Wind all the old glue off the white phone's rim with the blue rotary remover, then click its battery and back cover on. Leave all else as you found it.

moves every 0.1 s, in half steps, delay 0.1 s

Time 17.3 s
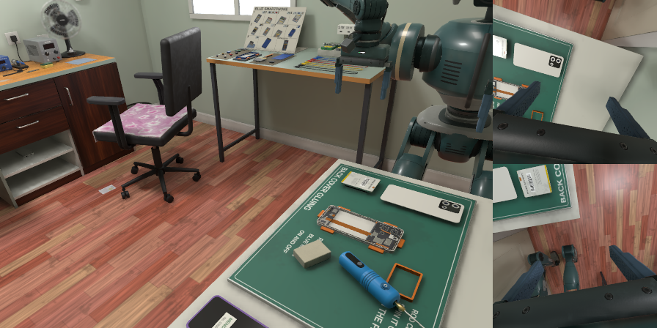C530 R570579473500600499416500555110e564518547 L617573389500600500584500445110e684531419

hold
B501499499
B502496497
B505492493
B507487489
B510483486
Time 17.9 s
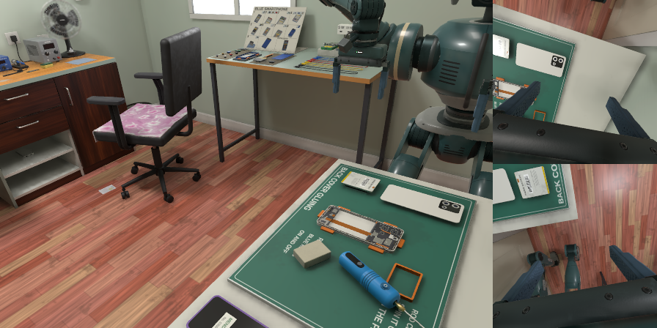C530 R568579474500600499417500556110e562518548 L614573389500600500583500445110e681531419

B512479484
B513476481
B515472478
B517470475
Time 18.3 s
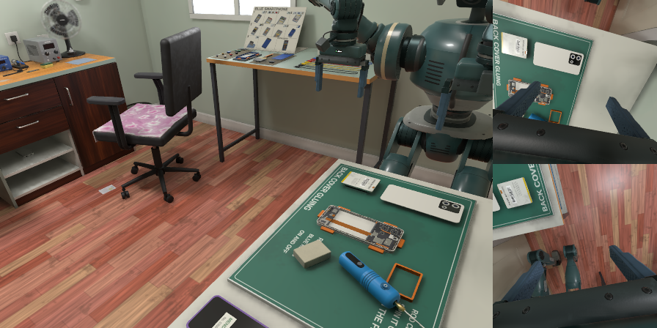C530 R555579480500600499420500560110e553518555 L597573393500600500580500441110e666531420

B518467474
B519465472
B519464471
B520463470
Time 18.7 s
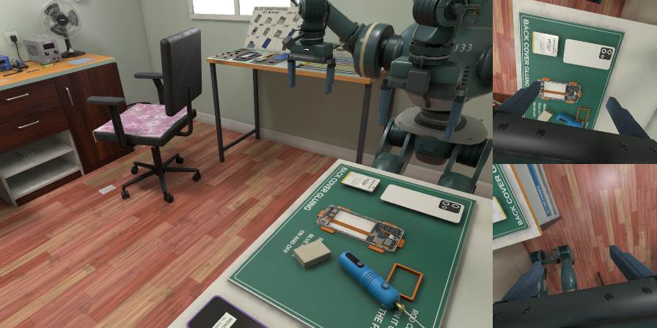C530 R536579492500600499425500566110e540518566 L571573402500600500575500434110e642531423

B521462469
B521461469
B520462469
B520463470
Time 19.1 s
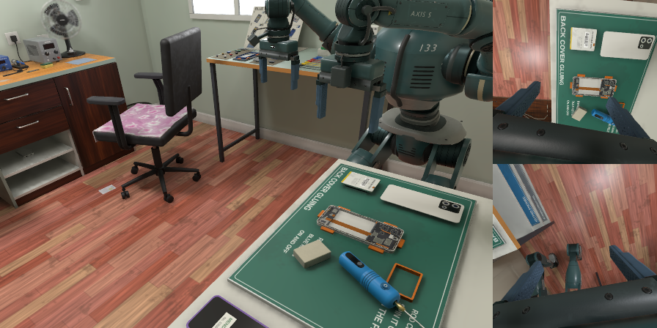C530 R515579507500600499431500573110e526518581 L541573415500600500569500428110e614531429

B520464471
B519466473
B517468474
B516470476
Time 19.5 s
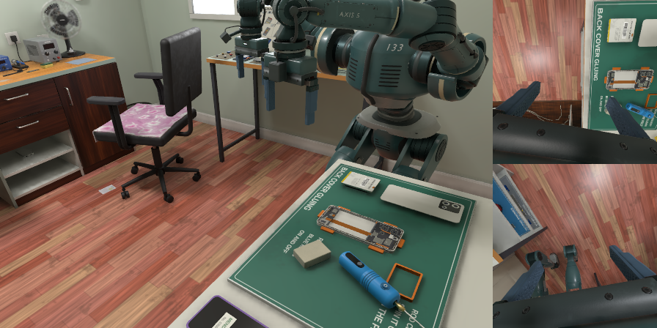C530 R497579523500600499438500579110e514518596 L514573429500600500562500422110e588531436

B515473478
B513477481
B511481484
B509484487
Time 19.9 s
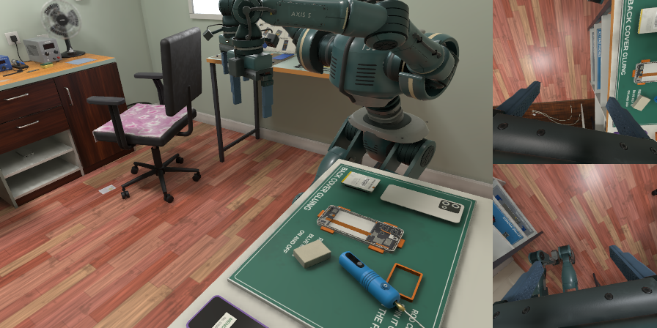C530 R484579537500600499444501583110e506518608 L495573442500600500557500418110e569531444

B507488491
B504492494
hold
hold
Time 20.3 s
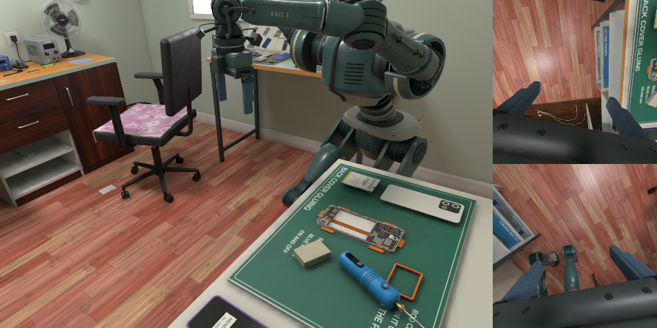C530 R478579543500600499446501584110e503518614 L486573448500600500554500416110e561531448

hold
hold
hold
L508502488500506497460
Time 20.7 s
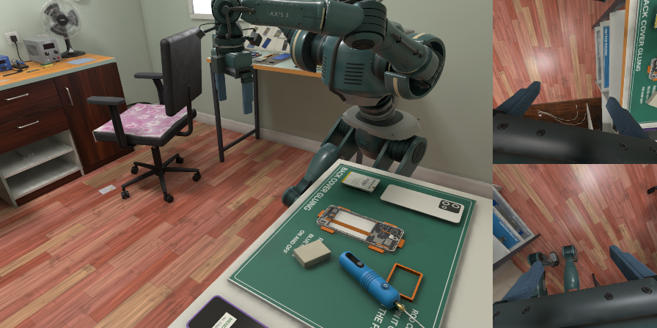C530 R478579543500600499446500584110e503518614 L487573448500600500554500416110e561531448

L518508473498512493460
L531514452498522487460
L542518433496532483460
L557522409493540478460
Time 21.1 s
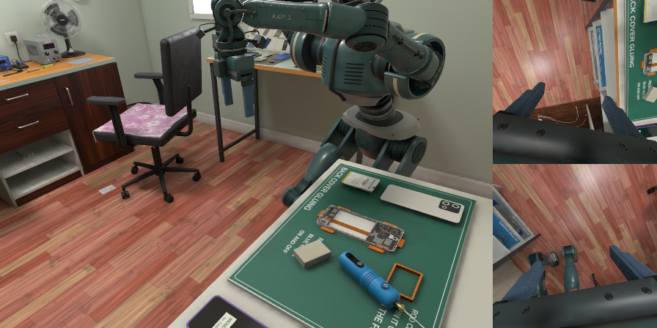C530 R478579544500600499446500584110e503518614 L490575442505600499546497411091e561533446

L568528394492548472468e518514470
L571530387494552471500e521510470
L571526387494552471500e523510470
L571526387491552471500e527512468
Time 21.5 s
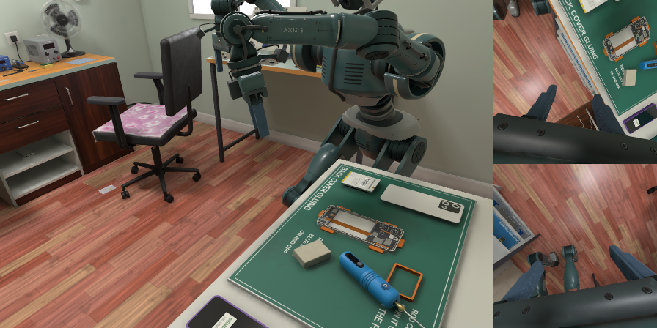C530 R478579544500600499446500584110e503517614 L504580420522597489512487402055e565535439

L570528386491554471500e530514465
L568528385494554471500e532512467
L568526385494552471500e536510468
L567526383492552472500e540512466
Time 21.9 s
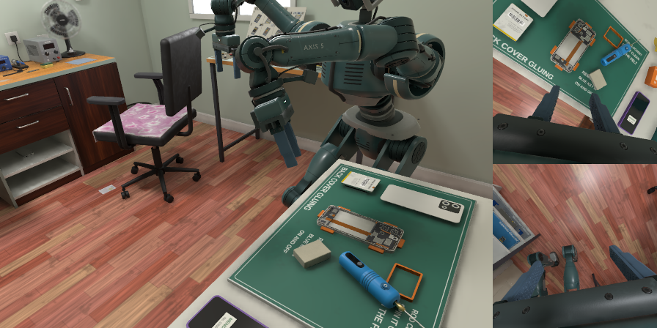C530 R478579544500600499446500584110e503518614 L519586395535590473469483406050e572538431

L565526385492554472500e548520460
L565526385492554472500e555530455
L560526388492552472500e555538458
L553522403493544475500e552532468
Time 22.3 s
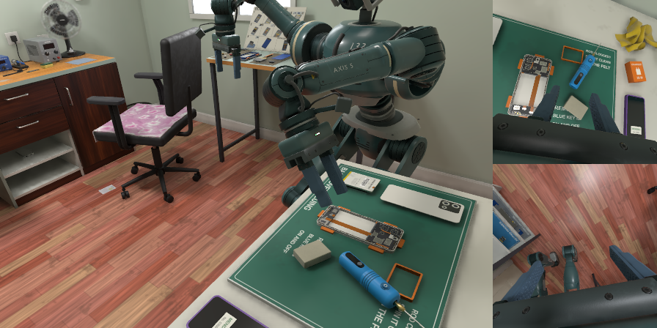C530 R478579544500600499446500584110e503518614 L534592369538580453433489427050e582543423

L541516422494536479500e544526477
L529510445496526486500e531522482
L519508463497516492500
L509504484498508496500
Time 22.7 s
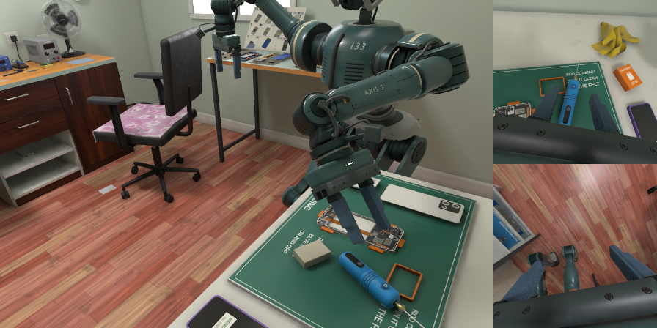C530 R478579544500600499446500584110e503518614 L543596352535572440414499449050e591549417

hold
hold
hold
L502508494500500500460
